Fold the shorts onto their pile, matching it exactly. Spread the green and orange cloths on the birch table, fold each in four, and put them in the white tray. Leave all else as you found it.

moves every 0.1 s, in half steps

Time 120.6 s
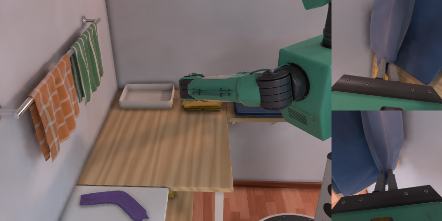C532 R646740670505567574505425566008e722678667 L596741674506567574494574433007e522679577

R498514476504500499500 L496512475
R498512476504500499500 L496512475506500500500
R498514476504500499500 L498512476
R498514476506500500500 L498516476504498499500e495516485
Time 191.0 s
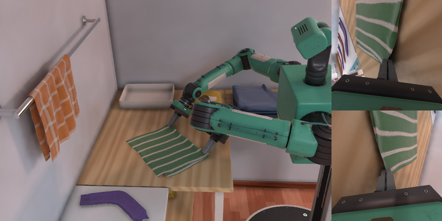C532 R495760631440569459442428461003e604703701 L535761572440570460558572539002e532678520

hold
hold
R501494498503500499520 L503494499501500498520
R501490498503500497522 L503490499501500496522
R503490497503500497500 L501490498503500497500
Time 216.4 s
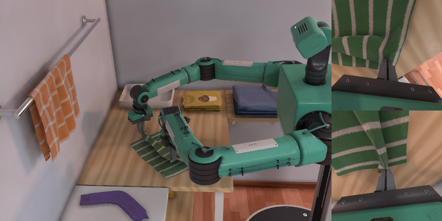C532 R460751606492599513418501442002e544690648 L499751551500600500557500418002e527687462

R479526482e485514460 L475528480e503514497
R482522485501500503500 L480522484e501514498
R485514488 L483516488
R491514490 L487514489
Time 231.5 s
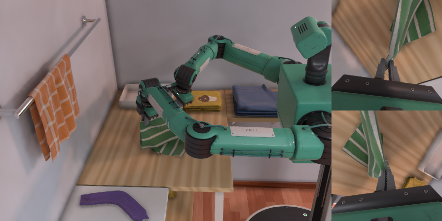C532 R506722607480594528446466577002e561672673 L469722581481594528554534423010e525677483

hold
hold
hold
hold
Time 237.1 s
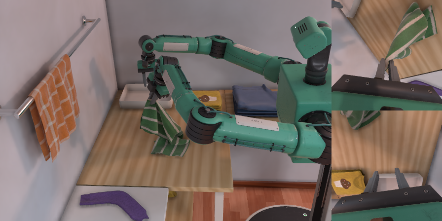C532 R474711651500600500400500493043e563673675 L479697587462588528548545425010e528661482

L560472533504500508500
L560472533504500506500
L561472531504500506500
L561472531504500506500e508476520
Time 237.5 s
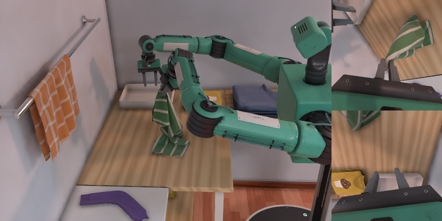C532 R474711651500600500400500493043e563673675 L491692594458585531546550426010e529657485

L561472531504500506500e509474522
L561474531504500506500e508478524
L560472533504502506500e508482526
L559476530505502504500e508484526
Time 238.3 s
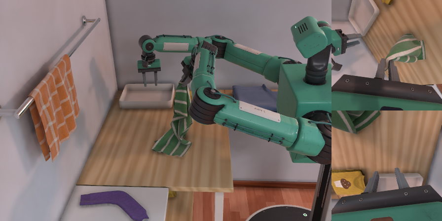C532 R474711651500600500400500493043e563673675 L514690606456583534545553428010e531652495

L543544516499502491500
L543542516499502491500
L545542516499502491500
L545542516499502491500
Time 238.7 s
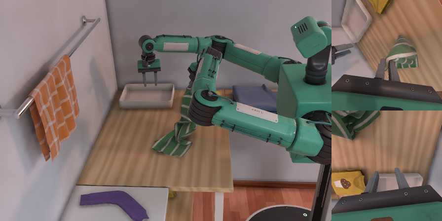C532 R474711651500600500400500493043e563673675 L523700610462586534547549427010e530657499

L544542518499502491500e499520525
L543544518499500491500e501520528
L536548513499500491500e498526523
L527554508498502493500
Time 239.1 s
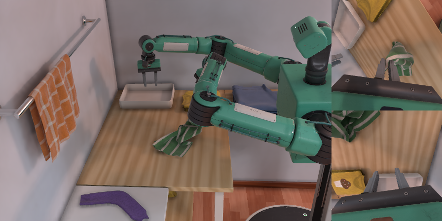C532 R474711651500600500400500493043e563673675 L531710614468589533550546426010e530661504

L521556506498502493500
L523558506498500495500
L523556508498500495500
L523556508496500494500
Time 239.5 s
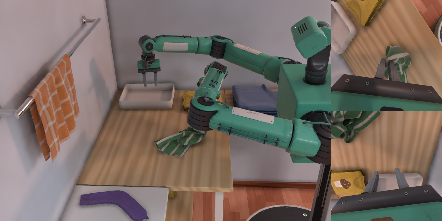C532 R474711651500600500400500493043e563673675 L536723616472591532551542425010e529668508

L521556508496500492500
L523556508498502493500
L521556508498502495500e502528518
L523558506498500495500
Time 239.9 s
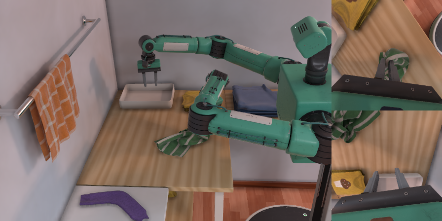C532 R474711651500600500400500493043e563673675 L540735618477593530553538424010e529675512

L523556506498500495500
L521552508498500495500
L514532503
L506510500499500497500
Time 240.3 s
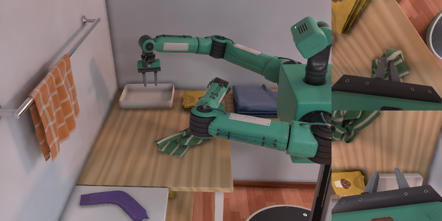C532 R474711651500600500400500493043e563673675 L544746620480594528554534423010e530681515

hold
hold
L503512499
L503524499502500501521
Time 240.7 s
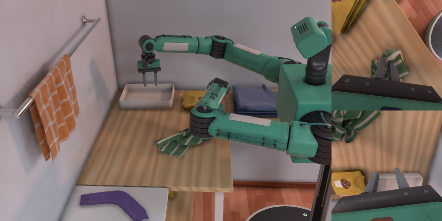C532 R474711651500600500400500493043e563673675 L544747620481594528554534423010e530681516

L501518498
L501504496500500500500
hold
L503496499500500500504
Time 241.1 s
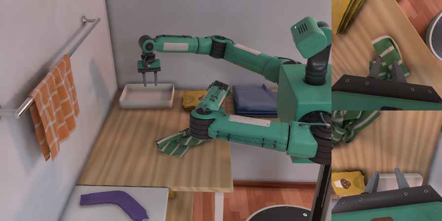C532 R474711651500600500400500493043e563673675 L544749620481594528554534423031e530683515

L501496498
L502492494
L502476488498492495500
L504458484495484492500
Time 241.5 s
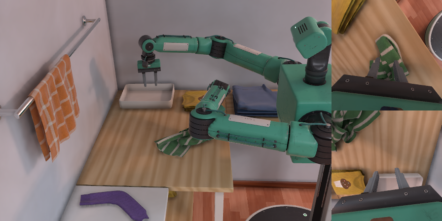C532 R474711651500600500400500493043e563673675 L544747619482594527556533424035e530682515

L504450484493478489500
L504448484493478489500
L504450482494478487500
L503454480494478487500e502476501
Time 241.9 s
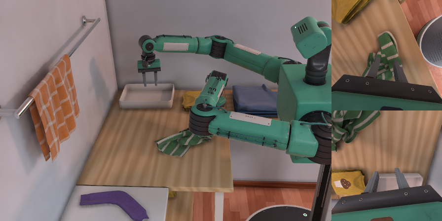C532 R474711651500600500400500493043e563673675 L544737616486597520570524433035e530677514

L492470474495474490500
L482486468499468491500
L475498463501466492500
L475500463503466492500
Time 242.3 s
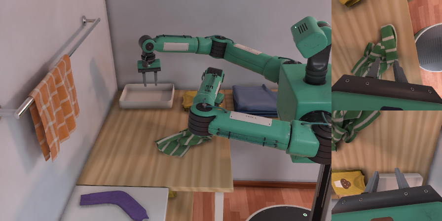C532 R474711651500600500400500493043e563673675 L541733610489598516585517449035e529675510

L475498463503466492500
L477498464503466492500
L477498464501466492500
L475498463501464492500
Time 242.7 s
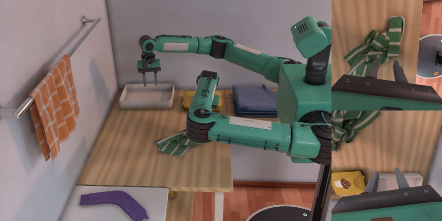C532 R474711651500600500400500493043e563673675 L535733603491598515595513473035e527677502

L474498465501464492500
R502500494 L475498463502466494500e495502468
R506512477496496499500 L477498464502466494500e495500466
R509524458494490498500 L477498464503466492500e496500464
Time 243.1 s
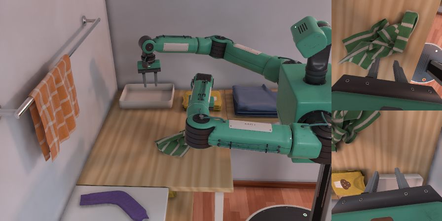C532 R474712649500600499400500492043e562673675 L530733596492599514600508498035e526677495

R510532450492488497500 L477500464501466492500
R510534448492488497500 L475498463501464492500
R510534448492488497500 L475498463503464492500
R511532447492488499497e492518493 L476498466503466492500
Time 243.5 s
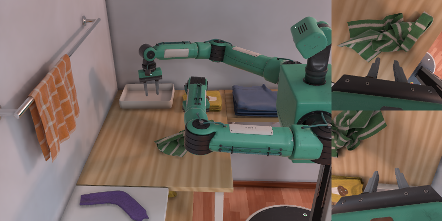C532 R476719639502600494401501483043e561678674 L524733588495599513597502524035e525678487

R511532447492490499500e492516493 L480506474503466497500
R510532448492490499500e489518490 L482514481504466501500
R510534448492488497500 L483518483503466503500
R510534450492488497500 L483518483505468504500
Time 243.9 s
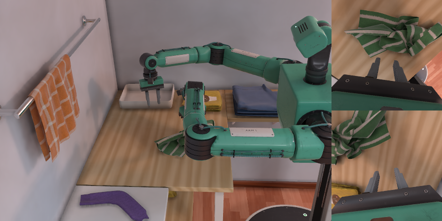C532 R478727628504599488403501475040e560682673 L520736584492599514588500548035e525679483

R510532448492488499500 L481516482505466504500
R512532449492488499500 L483518483505466504500
R510532448492488497500 L483518483505466504500
R510532448492490497497 L483518483505466504500
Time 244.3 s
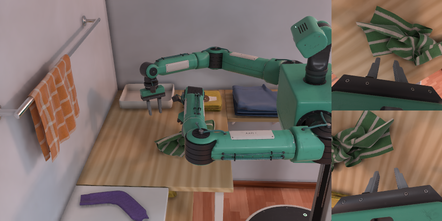C532 R480734618507598483406501466040e558687670 L516740581486598514573501568035e525681479

R510532448492490497500 L482518481505466504500
R510532448492488499500e485518482 L483518483505466504500e499504491
R510534448492488499500 L483516483505468504500e500506494
R511530453492490499500 L485514484503470503500e500508494
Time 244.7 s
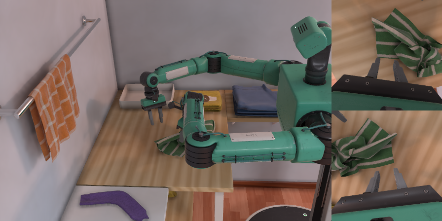C532 R481742607510597479409500459037e555690667 L512744577479597513555500584035e525682477

R507518469 L491510488503480503500
R504506489498498499500
hold
hold
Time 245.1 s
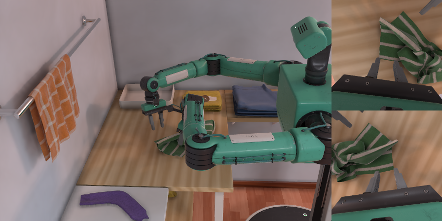C532 R482745604511597476410500456037e555693666 L510746576477597513547500588035e525683476

L501498498
hold
hold
L501498498
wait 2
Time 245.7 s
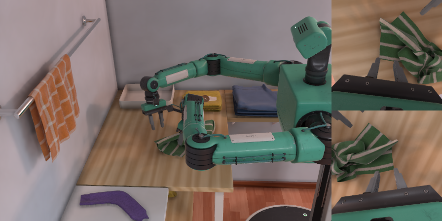C532 R482745604511596476410500456037e555693666 L510746576477597513547500588035e525683476

L501498498
hold
R502510494 L498512499500498500500
R502536490 L491536501500496500500
R503558486500502500500 L486556503500496500500
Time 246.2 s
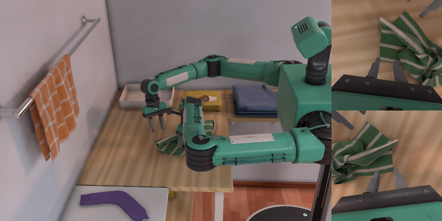C532 R482750603511597476410500456037e555694666 L509751576477597512545500589035e525685477

R503562486 L483562505500496500500
R502554488502502501500 L488554504
R502538494 L496538501500498500500
R503526497 L503526499
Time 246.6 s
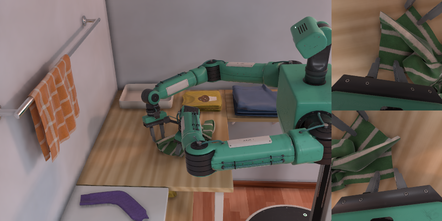C532 R482760601511597477409500457037e554700664 L506761577477597511544500590035e525692479

R503522499 L503522499e501510504
R503518499 L501518498
R501508498
Re496498494
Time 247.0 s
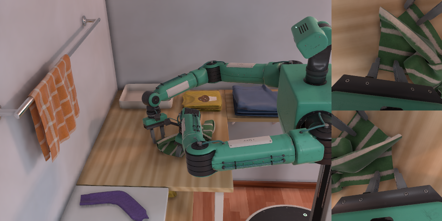C532 R482763601511597477409500458037e554702664 L506763577477597511544500590035e525693479

hold
hold
hold
R501504498498500499490 L501508498500500500492
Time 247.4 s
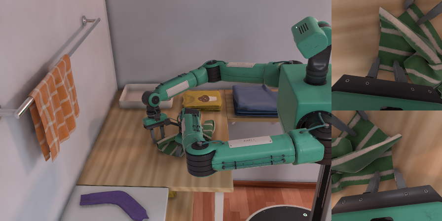C532 R482763601511597477409500457037e554701664 L506763577477597511544500590033e525693479

R501506498498500499490
hold
R503506499
R503506499500500500493 L501506496500500500492
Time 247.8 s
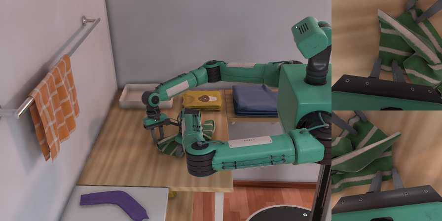C532 R482763601511597476409500458027e554701664 L506763577476596512544500590020e525693479

hold
hold
hold
R503506499500500500492 L501506498501500498493
hold
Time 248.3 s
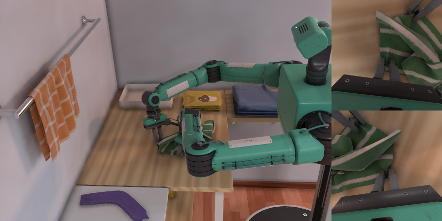C532 R482763601511597476409500458013e554701664 L506763577476596512544500590013e525693479

hold
hold
R501506498500500500495 L503506499498500499495
hold
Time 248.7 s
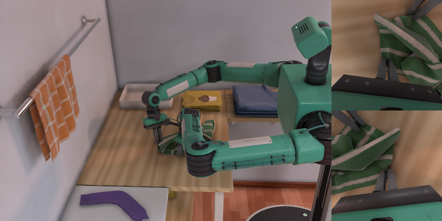C532 R482763601511597476409500458007e554701664 L506763577477597511544500590006e525693479

L501506498500500500500
hold
R503508499 L501506498500500500495
hold
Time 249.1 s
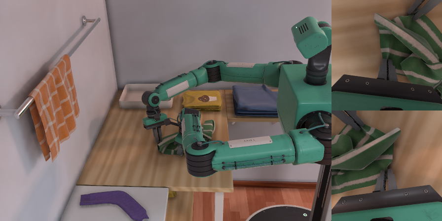C532 R482763601511597476409500458007e554701664 L506763577477597512544500590002e525693479

hold
hold
hold
L501504496
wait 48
R503496499 L501494498
R503482499 L501482498
R503472499500500500495 L503472499
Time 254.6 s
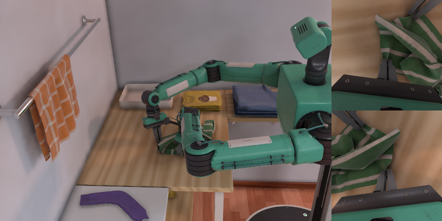C532 R482761601511597476409500458005e554701664 L506761577477597511544500590002e525692479

R503464499 L504466495500502500500
R497454503501500504500 L504456484497512501500
R490444509502498507500 L501446475494522500500
R489440513501496509500e497468503 L499442468491528501500e503458475
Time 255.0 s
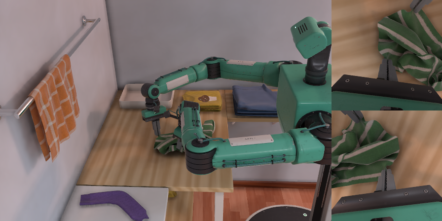C532 R481751602508597477410497457002e555697665 L506752574478597511553503585002e525687476

R489440513501496509500 L500442466489528500500
R489440513503498510500 L502440467492528499500
R487440512503498510500 L499440468492528499500
R487440512501496509500 L500442466491528501500
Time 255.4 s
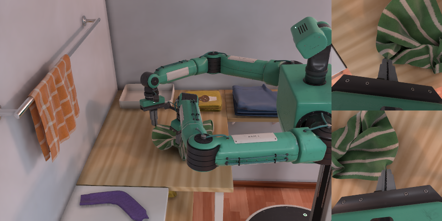C532 R478739606502598478411492455002e555690667 L506739567480597509570508571002e526679470

R488440510501496509500 L499440468489526502500
R486436503499496515500 L498436470485518505500
R482430498495496519500e504472506 L497432473483508511500e508444503
R483428494494496523500 L494430475482504515500
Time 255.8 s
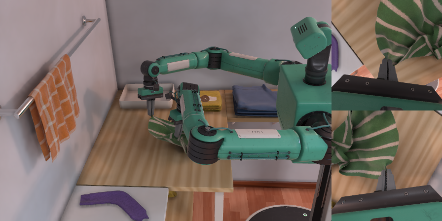C532 R474725606492597476414481452002e556685668 L505726561475597502576519562002e527669467

R483428494494498523500 L494428475482502515500
R482428491494496523500 L494428475480502514500
R482428491494496523500 L494430475480504514500
R484428492494496523500 L494430475481504517500
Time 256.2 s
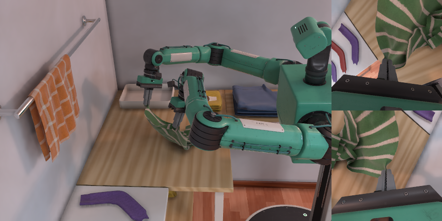C532 R470710605477593472420465451002e558681671 L503711556465593489575535556002e530658469

R483428494494496523500e505480504 L495428473481504517500e517446506
R484426492494496523500e503478503 L497426473482504515500e519444507
R482426491492498523500e502484501 L494426475482502515500
R481428489489500524500e502488501 L489428477481500518500e523444513
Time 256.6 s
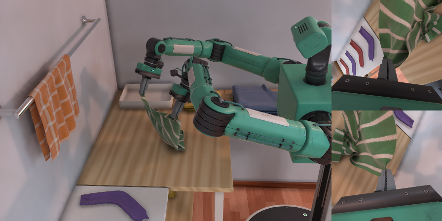C532 R466695604462586466428450452002e559676672 L501696551455586478572550549002e534646469

R479430486489502526500 L484430479482498521500e532430518
R480428484486502527500 L484428479481498523500e534432519
R480426484486502527500 L484426479481498523500e537432520
R480430484487502525500 L484430479481496523500e542432519
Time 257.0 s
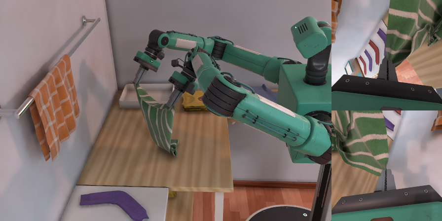C532 R461680601447574459438433459002e561674673 L497681547442574466561567542002e541632473

R478428484487504525500 L482428479483496524500e541438521
R480428484487504525500 L483428481484498522500e546440521
R481426482486502527500 L484428479484498522500e546444521
R480426484486502527500 L486426480481498523500e537456520
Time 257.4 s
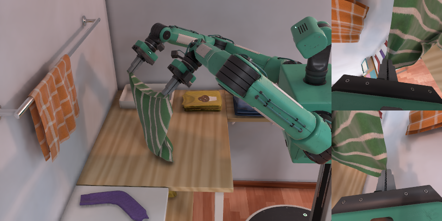C532 R456665598434559453451419467002e561673673 L493666543432559456549581533002e551618477

R482428485487504525500 L486428480481496523500e530468517
R486434486487502523500 L488434485484498520500e536466519
R491438490489500519500 L491440490488500517500e541462521
R494440494488500517500 L495442492489500517500e536468517
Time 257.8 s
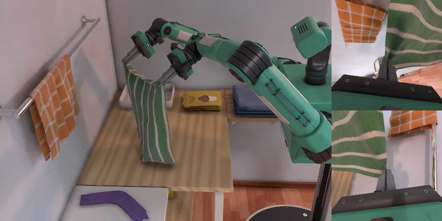C532 R453652596426544450464410475002e560672672 L490653540426544450537590524002e559610480

R496440492488500517500 L496440492489500517500e525478513
R495442492489500517500 L496442492490500516500e519484511
R495444492490500516500 L495448492490500516500
R498466495 L498466493
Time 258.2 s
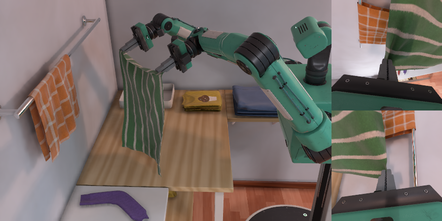C532 R452640595422532447474405482002e559671671 L489641539421532447526595518002e565605482

R501486498 L501486496
hold
hold
hold
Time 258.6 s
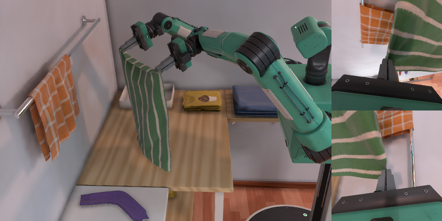C532 R452640595422531446474405483002e559670671 L489641539421531447526595517002e565605482

hold
R504498495
L505498498
hold
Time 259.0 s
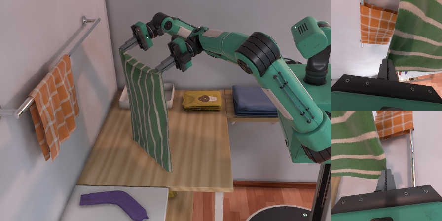C532 R452640595422531447474405483002e559670671 L489641539421531447526595517002e565605482

L503498497
hold
hold
hold
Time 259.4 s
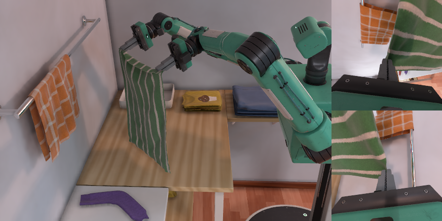C532 R452640595422531447474405483002e559670671 L489641539421531447526595517002e565605482

hold
hold
hold
hold
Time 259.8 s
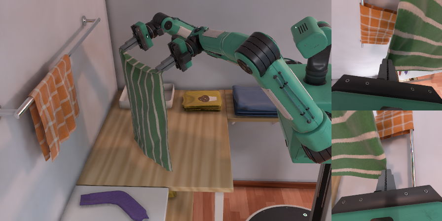C532 R452640595422531447474405483002e559670671 L489641539421531447526595517002e565605482

hold
hold
hold
hold
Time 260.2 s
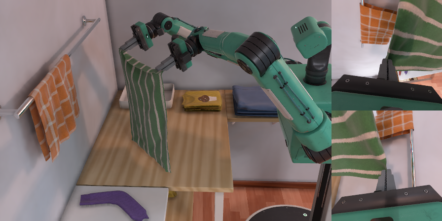C532 R452640595422531447474405483002e559670671 L489641539421531447526595517002e565605482

hold
hold
hold
hold
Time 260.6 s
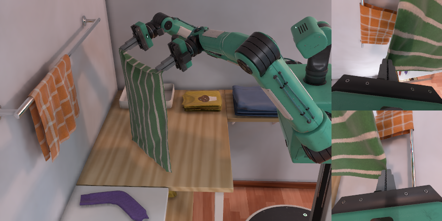C532 R452640595422531447474405483002e559670671 L489641539421531447526595517002e565605482

hold
hold
hold
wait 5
R503510497 L503512497
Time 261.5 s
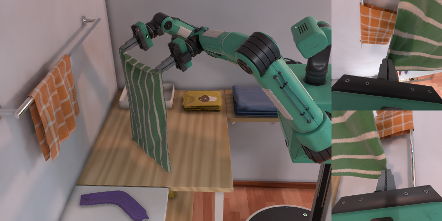C532 R452640595422531446474405483002e559670671 L489641539421531447526595517002e565605482

R503524497503500497500 L503524497503500497500
R501530498504500495500 L501530496504500495500
R501528498504500495500 L502530494504500495500
R503528499504500495500 L504530495504500495500
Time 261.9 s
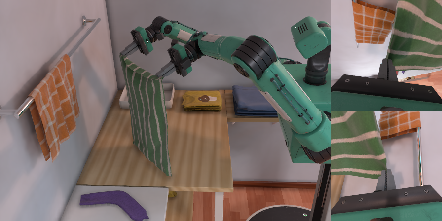C532 R452647595423535447471406480002e559672671 L489648539422535448529594520002e563607481

R506528500504500495500 L507528498504500495500
R515524505505500493500 L515524505505500493500
R527520514505500493500 L525520513505500491500e496504511
R534516519506500494500 L532516518505500491500
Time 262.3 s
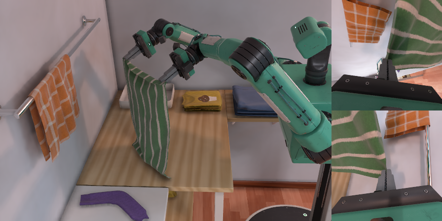C532 R455652597424540449466409477002e561674674 L492653541424541449534591523002e561608481

R536516519507500492500 L536516519505500493500
R532516516505500491500 L534518519505498493500
R532518518505500491500 L532520518505498491500
R535530521509500488500e522500521 L536530519509500488500e510492521
